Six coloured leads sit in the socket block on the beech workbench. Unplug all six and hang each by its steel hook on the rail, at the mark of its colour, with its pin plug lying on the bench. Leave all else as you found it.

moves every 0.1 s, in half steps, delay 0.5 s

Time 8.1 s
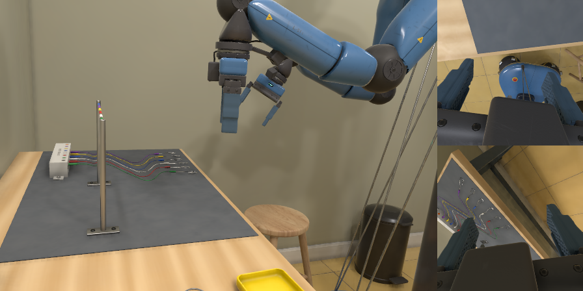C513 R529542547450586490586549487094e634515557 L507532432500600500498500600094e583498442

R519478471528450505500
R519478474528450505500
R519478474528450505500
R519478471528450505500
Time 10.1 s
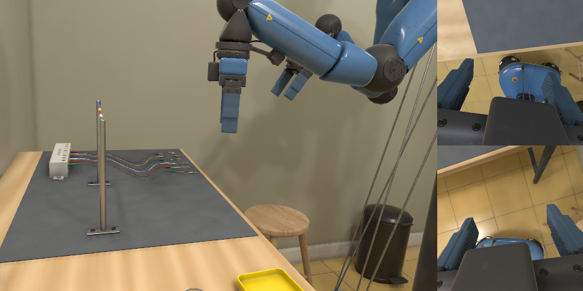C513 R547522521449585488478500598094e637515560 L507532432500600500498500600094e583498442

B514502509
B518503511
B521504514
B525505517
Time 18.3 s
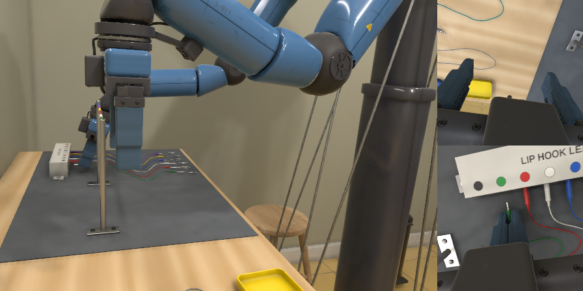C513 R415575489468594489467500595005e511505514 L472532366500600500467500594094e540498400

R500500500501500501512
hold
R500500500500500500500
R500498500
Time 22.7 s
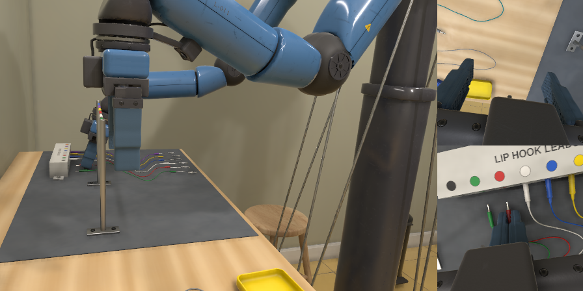C513 R414577495467594489467500595005e510505516 L472532366500600500467500594094e540498400

hold
hold
hold
R500488500
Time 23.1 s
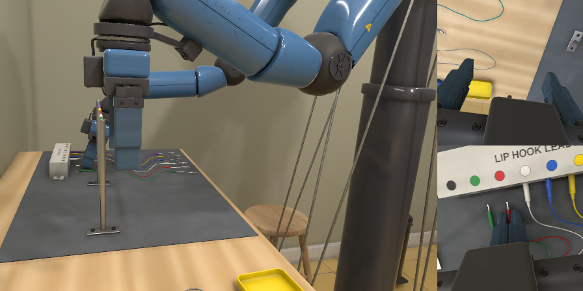C513 R414577495467594489467500595011e510505516 L472532366500600500467500594094e540498400

R499472501
R486462509
R469462520
R462480522
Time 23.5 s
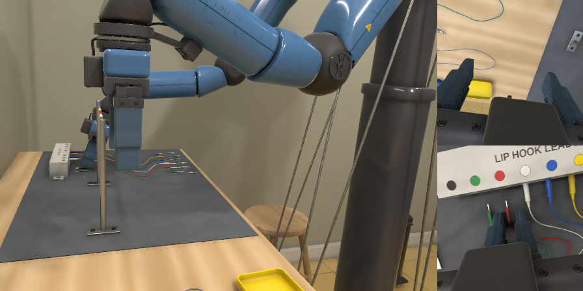C513 R414577495467594489467500595017e510505516 L472532366500600500467500594094e540498400

R468508513
R479524505
R489524500
R496514499
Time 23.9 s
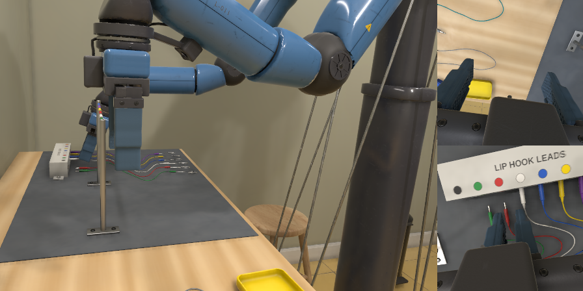C513 R412570496467594489467500595017e510505517 L472532366500600500467500594094e540498400

hold
hold
R501500501
hold
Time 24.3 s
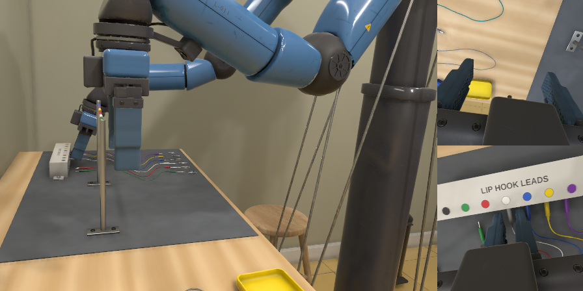C513 R405572499467594489467500595017e503500517 L472532366500600500467500594094e540498400

R500500500
R500500500499500501483
hold
R500498500500500500500
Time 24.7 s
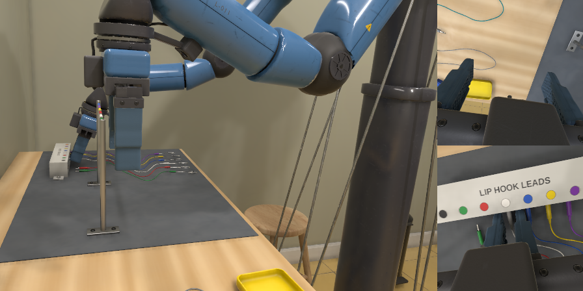C513 R405574499467594489467500595017e501500517 L472532366500600500467500594094e540498400

R500498500
hold
hold
R503500500
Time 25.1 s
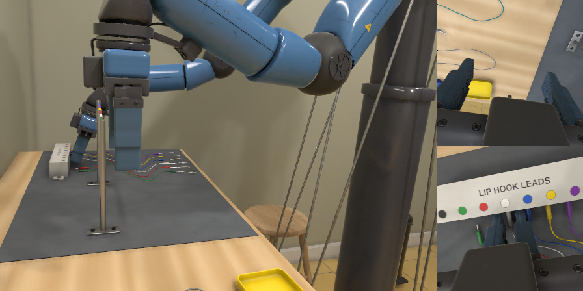C513 R405574499467594488467500595017e502500517 L472532366500600500467500594094e540498400

R509500503
R514500505
R521498507
R526500508
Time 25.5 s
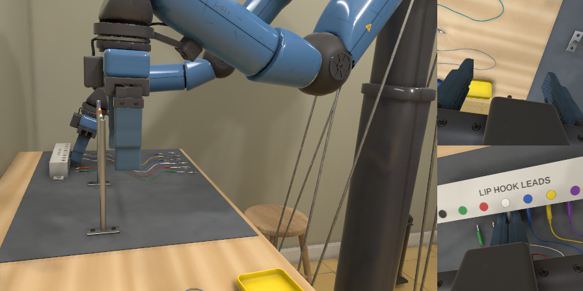C513 R405574499467594489467500595005e502500517 L472532366500600500467500594094e540498399

R521502507
R516506507
R511512505
R509516503
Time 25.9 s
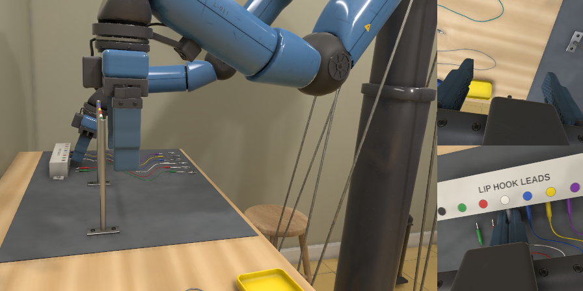C513 R406574499466593488467500595005e503501517 L472532366500600500467500594094e540498399

R504510501
hold
hold
hold
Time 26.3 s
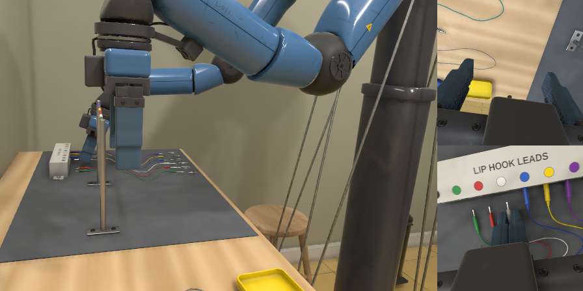C513 R411575501467594489467500595005e508504518 L472532366500600500467500594094e540498400

R500498500500500500512
hold
hold
hold
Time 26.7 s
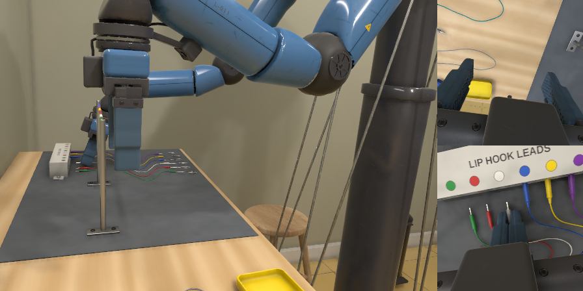C513 R412577501467594489467500595005e509504518 L472532366500600500467500594094e540498400

hold
R501488501
R500472500
R487464507
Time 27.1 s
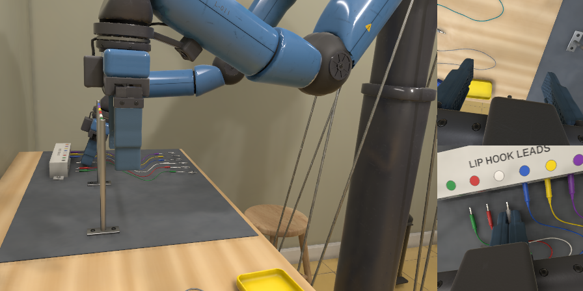C513 R412577501467594489467500595017e509504518 L472532366500600500467500594094e540498400

R468464519
R461480523
R469506515
R482522505
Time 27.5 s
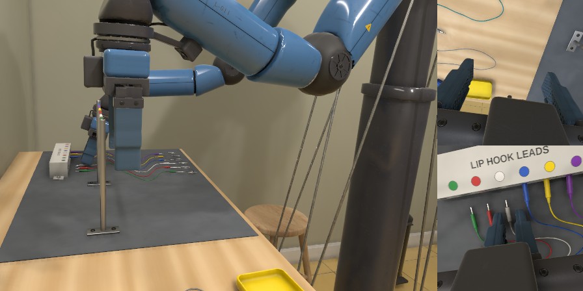C513 R412574501467594489467500595017e509504519 L472532366500600500467500594094e540498400

R489524500
R496516499
hold
hold
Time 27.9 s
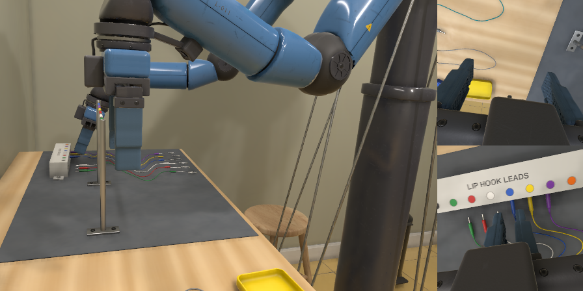C513 R405570505467594489467500595017e503501519 L472532366500600500467500594094e540498400

hold
R500500500499500501483
hold
hold
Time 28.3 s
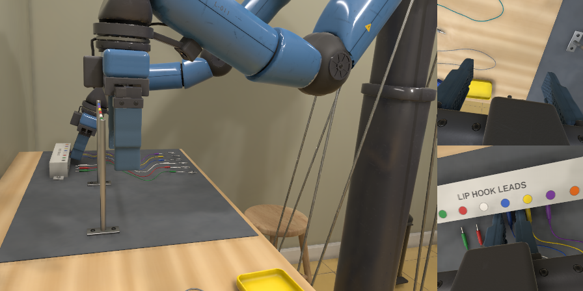C513 R403574505467594489467500595017e500499519 L472532366500600500467500594094e540498400

hold
hold
hold
hold
